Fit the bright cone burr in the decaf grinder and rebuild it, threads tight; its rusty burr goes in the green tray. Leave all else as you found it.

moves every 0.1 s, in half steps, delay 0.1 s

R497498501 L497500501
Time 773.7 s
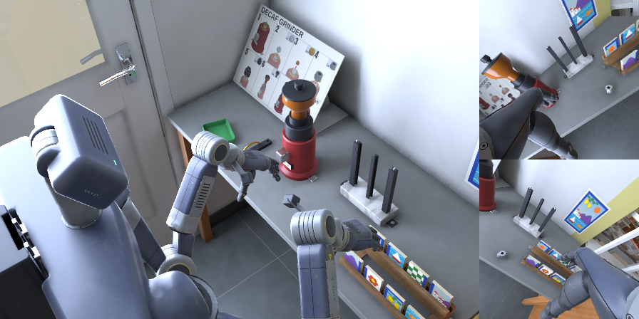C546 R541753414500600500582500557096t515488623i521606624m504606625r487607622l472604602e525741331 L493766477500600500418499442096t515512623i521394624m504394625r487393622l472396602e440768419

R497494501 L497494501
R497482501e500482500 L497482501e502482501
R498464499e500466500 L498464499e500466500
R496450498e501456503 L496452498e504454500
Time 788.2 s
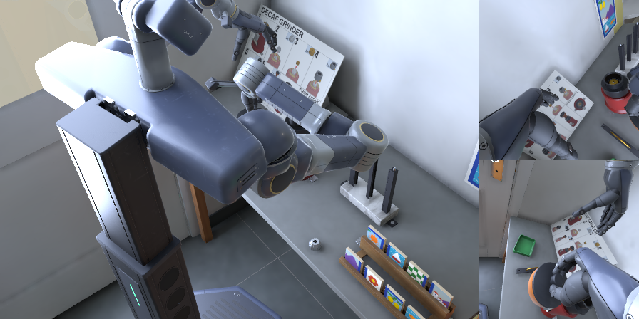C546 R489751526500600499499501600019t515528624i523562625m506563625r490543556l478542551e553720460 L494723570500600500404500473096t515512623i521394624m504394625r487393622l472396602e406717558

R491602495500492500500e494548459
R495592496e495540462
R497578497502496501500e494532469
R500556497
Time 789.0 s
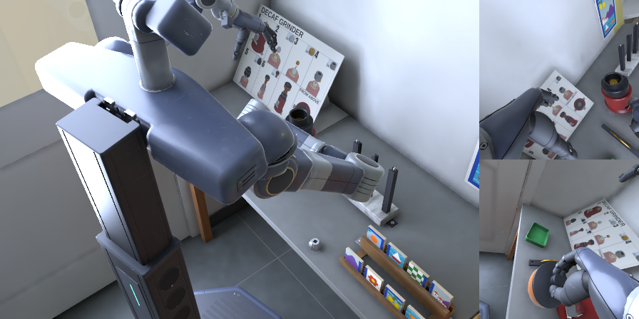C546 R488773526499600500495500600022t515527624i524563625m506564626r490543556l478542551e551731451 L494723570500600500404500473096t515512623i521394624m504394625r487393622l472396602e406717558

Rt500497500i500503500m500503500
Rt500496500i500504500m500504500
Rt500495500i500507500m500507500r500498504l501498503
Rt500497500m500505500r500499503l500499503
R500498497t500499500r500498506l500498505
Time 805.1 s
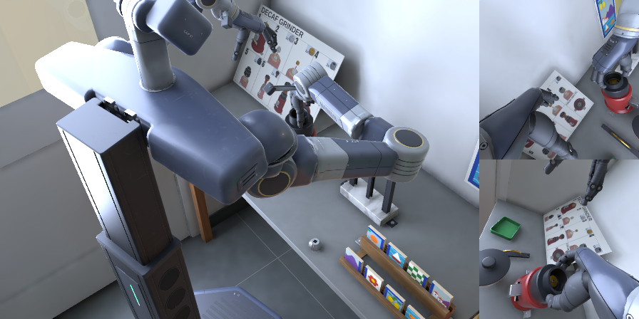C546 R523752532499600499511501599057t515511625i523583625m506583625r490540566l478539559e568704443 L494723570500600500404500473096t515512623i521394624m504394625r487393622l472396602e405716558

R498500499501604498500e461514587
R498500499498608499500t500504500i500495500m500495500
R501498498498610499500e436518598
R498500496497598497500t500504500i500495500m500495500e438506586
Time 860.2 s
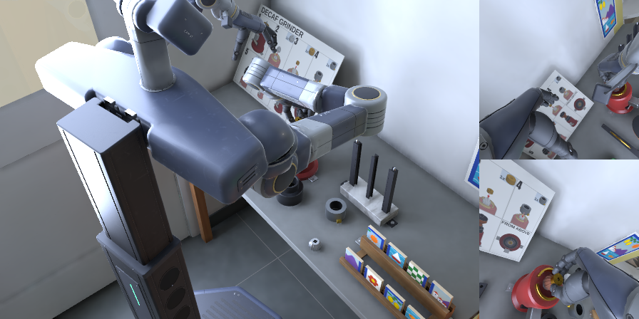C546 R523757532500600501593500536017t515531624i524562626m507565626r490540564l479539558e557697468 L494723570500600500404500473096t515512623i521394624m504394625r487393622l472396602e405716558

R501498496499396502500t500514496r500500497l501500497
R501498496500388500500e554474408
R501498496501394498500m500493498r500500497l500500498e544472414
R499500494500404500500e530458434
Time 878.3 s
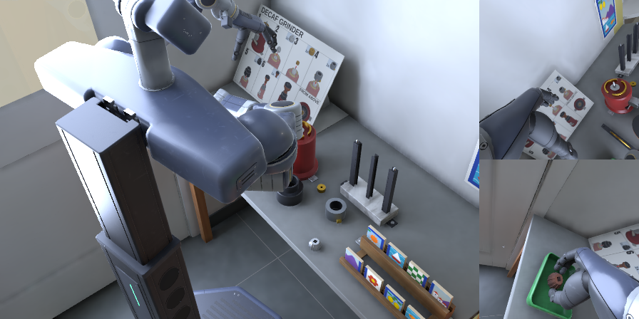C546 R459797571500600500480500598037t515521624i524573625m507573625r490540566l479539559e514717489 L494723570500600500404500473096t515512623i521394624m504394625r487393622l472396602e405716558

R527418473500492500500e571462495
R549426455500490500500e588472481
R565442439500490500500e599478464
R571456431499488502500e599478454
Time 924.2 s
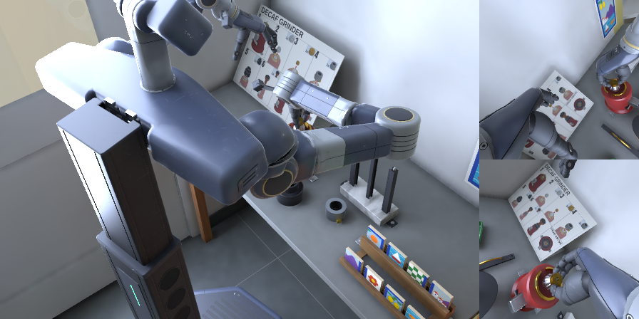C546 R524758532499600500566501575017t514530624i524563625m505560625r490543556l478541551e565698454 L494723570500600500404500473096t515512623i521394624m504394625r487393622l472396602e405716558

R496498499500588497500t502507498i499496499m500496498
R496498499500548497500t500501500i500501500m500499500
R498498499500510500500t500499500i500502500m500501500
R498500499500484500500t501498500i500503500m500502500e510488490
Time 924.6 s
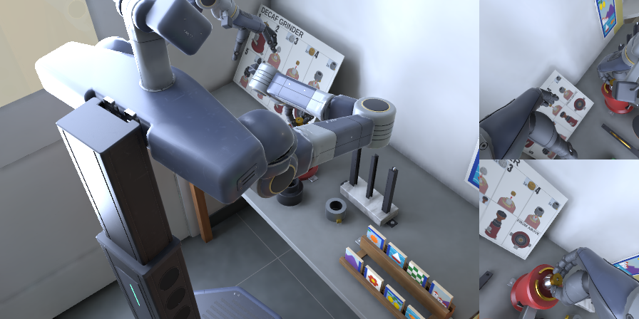C546 R524758532499600500585501553020t513528624i523564625m505562626r490543556l478541551e558702464 L494723570500600500404500473096t515512623i521394624m504394625r487393622l472396602e405716558

R498500499500456500500t501497500i500504500m500504500
R498500499500424500500t501495500i500504500m500507500r500499502l500499501
R500500497500406500500t501497500i500503500m501507499r501497503l501498505e546476421
R501498496500400500500m501504499r500498506
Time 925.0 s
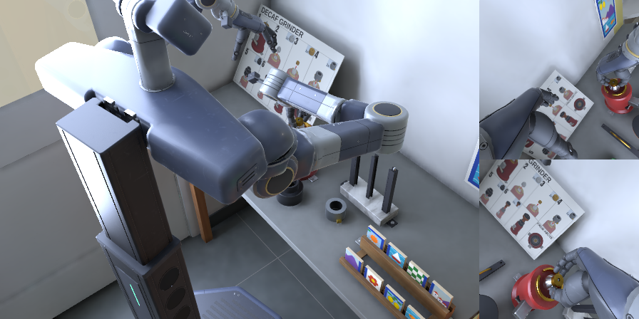C546 R523758532499600499550501586030t514524624i523568625m506569625r490541558l478540552e566698453 L494723570500600500404500473096t515512623i521394624m504394625r487393622l472396602e405716558

R501498496500406500500r500499504e531464433
R500498497502418501500l500500502e520454457
R500498497502426501500t500501500r500500502l500500502
R501498498502432501500r500500502
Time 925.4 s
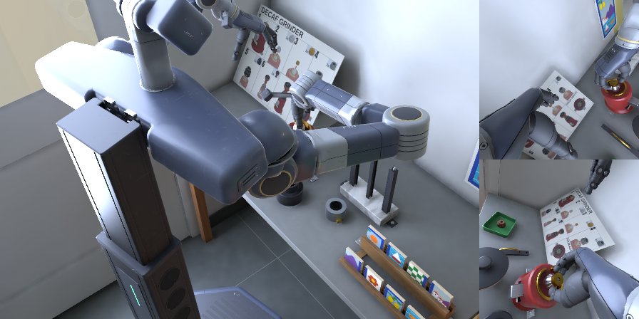C546 R523758531500600499489501599031t515524624i523569625m506570625r490540562l478539557e570689443 L494724570500600500404500473096t515512623i521394624m504394625r487393622l472396602e405717558

R500498500502436501500r500500502l500500502
R500498500500438500500r500500502
R500498500500432500500r500500502l500500502e493558505
R498498499502424501500r500500502l501500501e484586513
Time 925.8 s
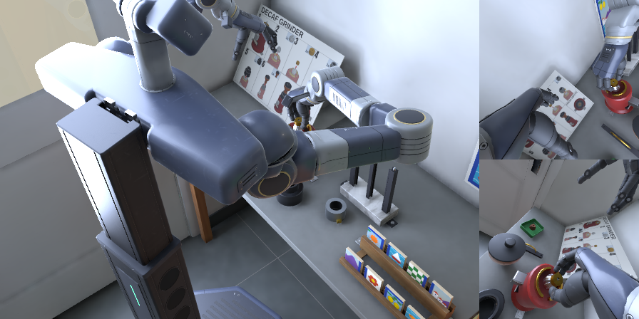C546 R524758532500600499438501578030t515525624i523569625m506570625r490540565l478539559e570694442 L494723570500600500404500473096t515512623i521394624m504394625r487393622l472396602e405716558

R498500496500416500500
R500502497500408500500
R498500499500402500500
R498498499500398500500e457490591
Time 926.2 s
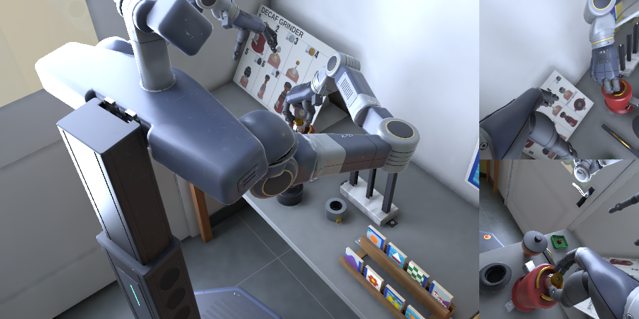C546 R524758532500600499405500530030t515525624i523569625m506570625r490540566l479539559e564705452 L494723570500600500404500473096t515512623i521394624m504394625r487393622l472396602e405716558

R498498499500398500500t500504500i500496500m500497500
R498498499501398498500t500505500i500495500m500496500
R500500497500406497500t500505500i500495500m500496500e435474586
R500498497500442497500t500499500i500495500m500496500
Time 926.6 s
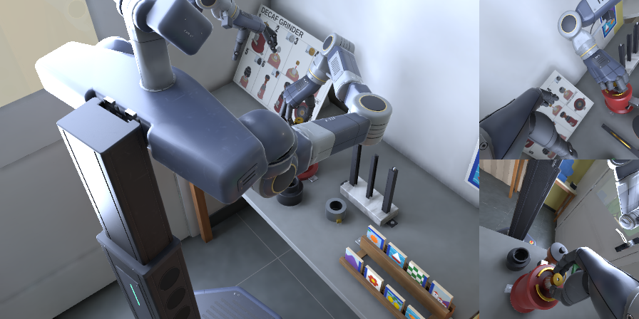C546 R523758532499600500409499457023t515528625i523564625m506566625r490540566l479539559e553700472 L494723570500600500404500473096t515512623i521394624m504394625r487393622l472396602e405716558

R500496497500478497500t500499500i500495500m500496501
Ri500499500m500496501
Rm500495500
R501500498m500494500
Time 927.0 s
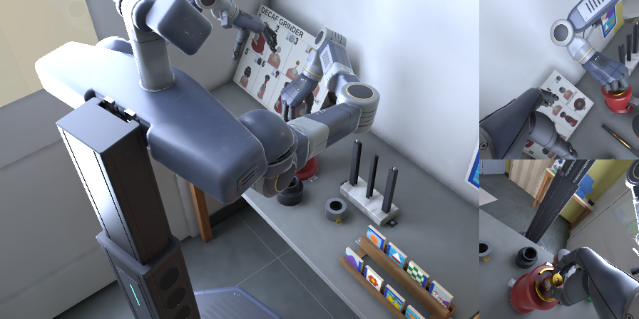C546 R523758532500600500414500449021t515526625i524563626m506562626r490540566l479539559e551699474 L494723570500600500404500473096t515512623i521394624m504394625r487393622l472396602e405716558

Rt500505499i500497499m500498499
R501500498500526500500t500510498i499494499m500496498r500500498l500500498
R503500497501570498500t501512497i499493498m500495497r500500497
R503500497501600498500r500500497l501500497e563522412
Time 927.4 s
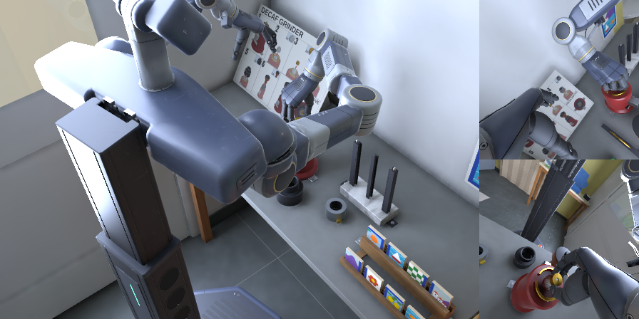C546 R523758532501600499402501480017t515529624i524561626m507561626r490540564l479539558e555701468 L494724570500600500404500473096t515512623i521394624m504394625r487393622l472396602e405716558

R503500497502610501500t501511497i499493498m499494497r500500497
R501500496502610501500t502512497i499492498m499493497r500500497l501501498e552512401
R501498496502608501500t502514496m499492496r500500497l500500498
R500498497502602501500t503515496i498491497r500500497l500500498e533484424
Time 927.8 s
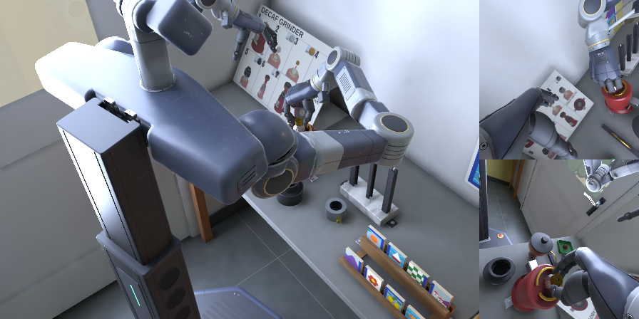C546 R523758532501600499413501549017t514529624i524561626m506561625r490540561l479540555e566704448 L494723570500600500404500473096t515512623i521394624m504394625r487393622l472396602e405716558

R500500497502588501500l500500498
R501498496501576498500r500501497l500501498
R499498494500572500500
R498500496500570500500e501504493
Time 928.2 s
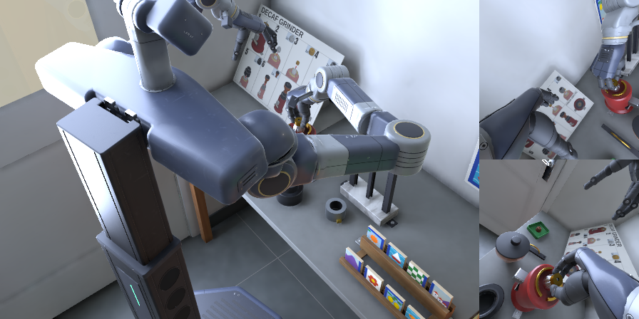C546 R524758532500600499456501590017t515529624i524561626m506561625r490541558l479540553e570697440 L494723570500600500404500473096t515512623i521394624m504394625r487393622l472396602e405716558

R498500496500570500500m500492497r500501499l500501499e490554497
R498498496501576498500e478586505
R498498496501588498500
R498498496501598498500r499501499l500501499
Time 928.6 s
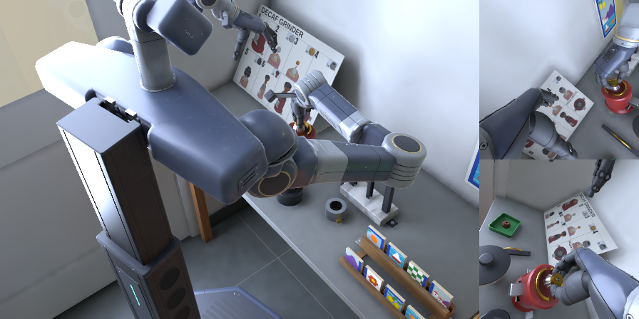C546 R524758532499600500513501599017t514530624i524561626m506561625r490541557l478541552e567710441 L494723570500600500404500473096t515512623i521394624m504394625r487393622l472396602e405716558

R497498497498606499500
R497498497498604499500t502511497i499493498m500494498
R497498497500568497500t501504499i500498499m500498499r501500500l500499500
R497498497500526497500t500499500i500501500m500501500r501499501l500499501
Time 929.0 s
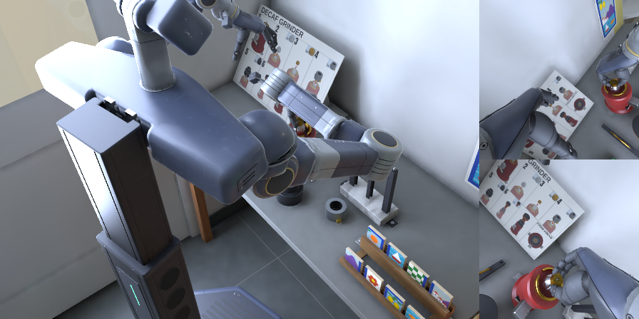C546 R524758532499600500573501568018t514529624i524562625m506562626r490542556l478542551e558716455 L494723570500600500404500473096t515512623i521394624m504394625r487393622l472396602e405716558

R498498496498494499500t501498500i500502500m500502500e504492501
R500498497498472499500t501497500i500503500m500503500e516490480
R500500497500438500500t500496500i500504500m500504500e531484448
R500500497500410500500t500497500i499506500m500506499r499500503l500500502
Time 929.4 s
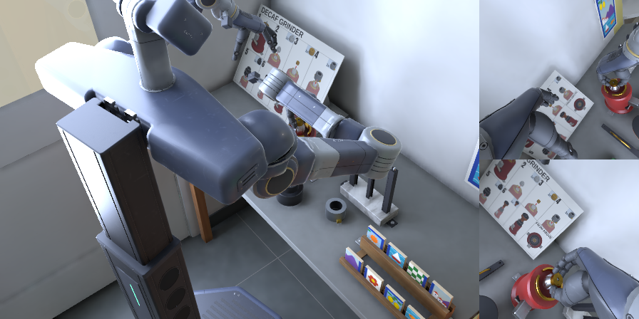C546 R523758532499600499547501588026t514525624i524566626m506566626r491541557l478541552e561714451 L494723570500600500404500473096t515512623i521394624m504394625r487393622l472396602e405716558

R501500496500402500500m500504499r500499503l501498505e537476429
R501500496500406500500r499501505l501499504e533458447
R501500498502412501500r500499505l500500503
R501498498502418501500l500500502
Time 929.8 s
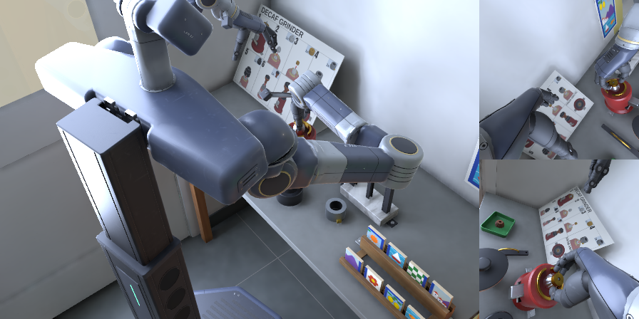C546 R523758532500600499488501599030t514524624i523570626m506569625r490541562l478540556e568707439 L494723570500600500404500473096t515512623i521394624m504394625r487393622l472396602e405716558

R500498500502422501500r500499503
R500496500502422501500t501500500r500500502l500500501
R498498499502422501500l501500501
R500500497500418500500e484512541
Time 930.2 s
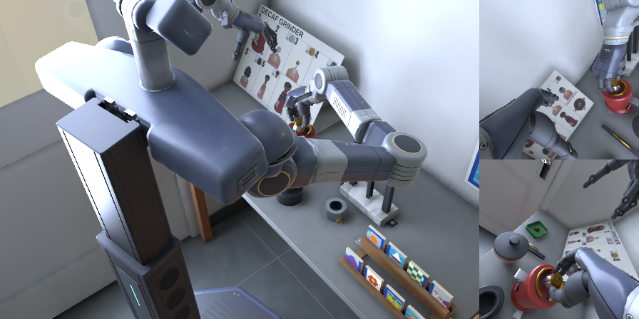C546 R524758532500600499436501577031t515524624i523570626m506569625r490540565l478540558e568707441 L494723570500600500404500473096t515512623i521394624m504394625r487393622l472396602e405716558

R500500497500406500500
R498498499500396500500l500499501e469494583
R497500497500392500500
R498498499500392500500t500505500i500494500m500496500e448474602
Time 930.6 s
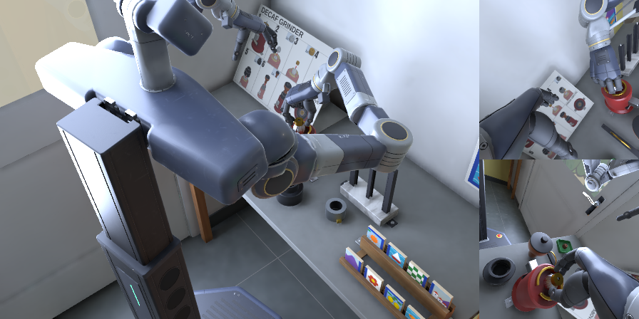C546 R524758532500600500400500503030t515524624i523570626m506569625r490540566l479539559e562707457 L494723570500600500404500473096t515512623i521394624m504394625r487393622l472396602e405716558

R498498499500392500500
R498498499500402500500i500494500m500496500
R498498496498442499500t500504500i500494500m500496500
R501498496500480497500t500499500i500494500m500496500
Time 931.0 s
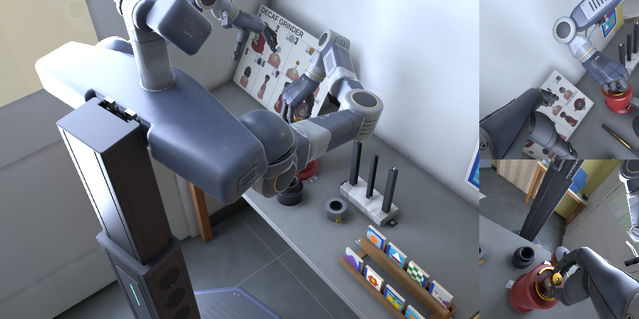C546 R523758532499600500413499450022t515527625i524563626m506564625r490540566l478539559e550702474 L494723570500600500404500473096t515512623i521394624m504394625r487393622l472396602e405716558

Ri500499499m500496500
Rm500496500
R503500497500512497500m500498500e505496497
R501500498500552497500t500507499i500494499m500498499
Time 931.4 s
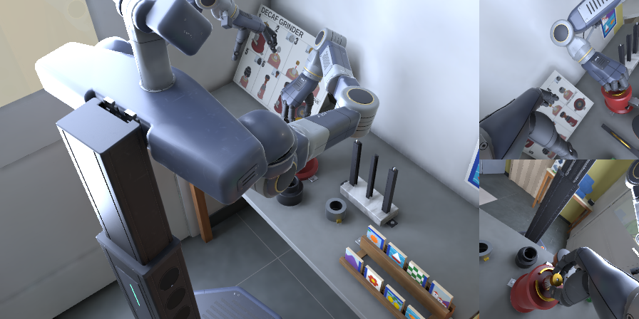C546 R523758532501600499410501456021t515526624i524563625m506561626r490540566l478539559e551701473 L494723570500600500404500473096t515512623i521394624m504394625r487393622l472396602e405716558

R503500497501590498500t501511498i499492499m500497498r500500497l501501498e559522421
R504500495502608501500t501515496i499490498m500495497
R501500496502612501500t502515496i498490497m500494497r500500497l501500497e553526399
R500500497502612501500m500493497r500500497l500500498
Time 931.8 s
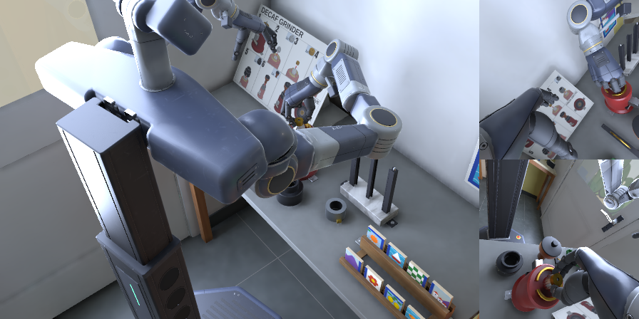C546 R523758532501600499403501523017t513530624i525561626m506561625r490540563l479540557e563707455 L494723570500600500404500473096t515512623i521394624m504394625r487393622l472396602e405716558

R500498497502608501500t504514496r500500497l500500498e535504412
R500498497502598501500r500500497l500500498
R500498497502588501500t505515496i498490497r500500497l501501498
R498500496502584501500e502518468
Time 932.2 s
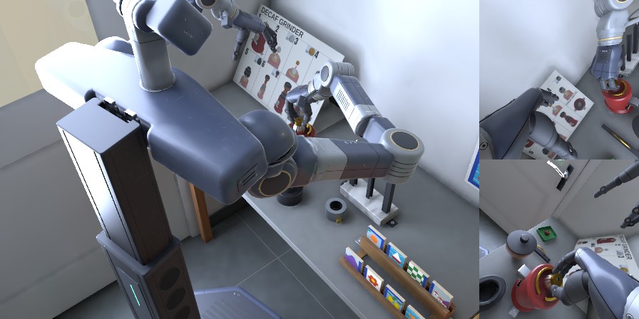C546 R524758532500600499443501582017t514529624i524561626m506561625r490540559l479540554e568705440 L494723570500600500404500473096t515512623i521394624m504394625r487393622l472396602e405716558

R497500495501584498500r500501498l500501498e484562482
R498498496501586498500e468584498
R498498496500592500500
R498498496500598500500r499501499l500501498
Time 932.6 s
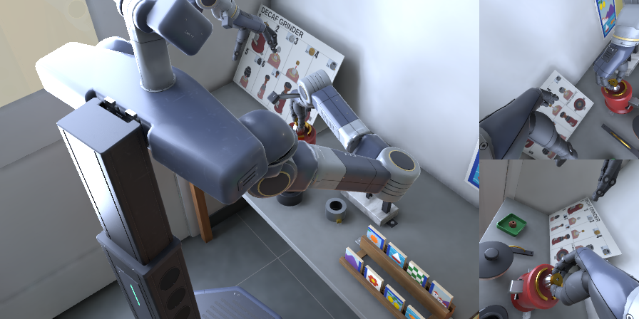C546 R524758532499600499513501599016t514530624i525561626m506561625r490541558l479541552e564719439 L494723570500600500404500473096t515512623i521394624m504394625r487393622l472396602e405716558

R497498497501604498500
R497498497501608498500
R497498497501588498500t502507498i499494498m500497499l500500501e457512573
R497498497501548498500t500501500i500501500m500500501
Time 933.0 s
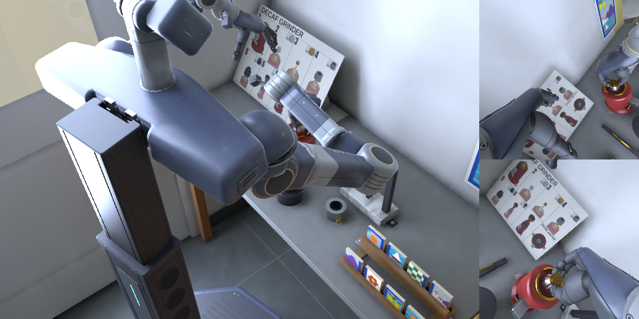C546 R524758532499600500572500570017t514529624i525561626m506562625r490541557l478542551e555724453 L494723570500600500404500473096t515512623i521394624m504394625r487393622l472396602e405716558

R497498497500510500500t500499500i500502500m500502500r501500500
R497498497500484500500t501498500i500503500m500503499
R498500499498454499500t501496500i500504500m500503499
R501500498498422499500t501495500i500508500m500505500r500499502l501499502e539484439
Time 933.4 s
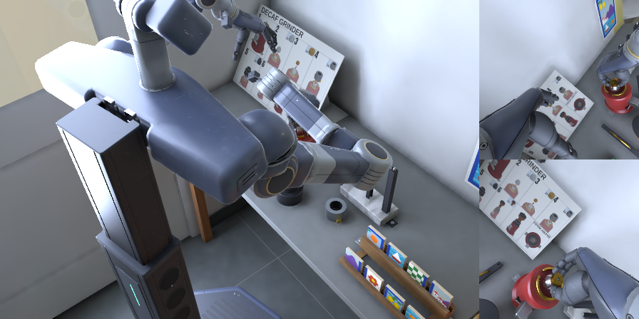C546 R523758532499600499561501579023t514527624i525564626m506565625r491541557l478542552e556724451 L494723570500600500404500473096t515512623i521394624m504394625r487393622l472396602e405716558

R501498496500402500500t500497500i499506499m500505500r499499504l501498503
R501498496502400501500t500499500i499503499m500503500l500499502
R500498497502404501500i499500500r500501505l501498503e531470456
R501498498502408501500r500501504l501498503
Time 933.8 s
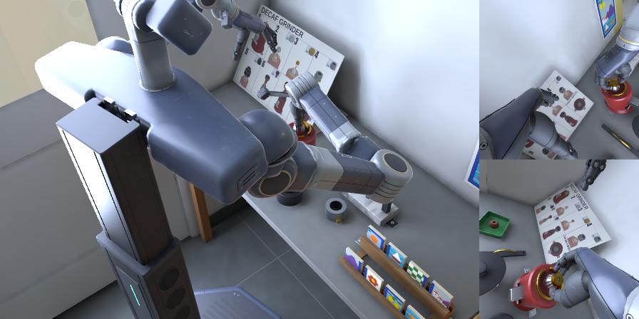C546 R523758531500600499493501600031t515524624i524570625m506569625r490540561l479540555e564718439 L494723570500600500404500473096t515512623i521394624m504394625r487393622l472396602e405716558

R501498498502412501500e517466495
R500498500500414503500r500500502l500500502
R500498500500414503500
R498498499502410501500
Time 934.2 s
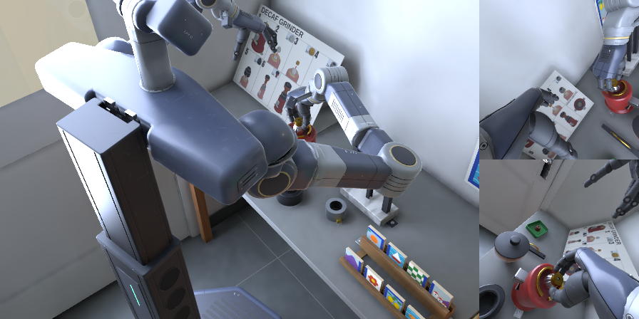C546 R524758532500600499434501575031t515524624i524570626m506569625r490541565l479538558e566714441 L494723570500600500404500473096t515512623i521394624m504394625r487393622l472396602e405716558

R498498499500402500500r500499501l500500501e480486569
R498498499500396500500
R498498499500392500500
R498500499500392500500t500505500i500494500m500496501l500501501e451462602
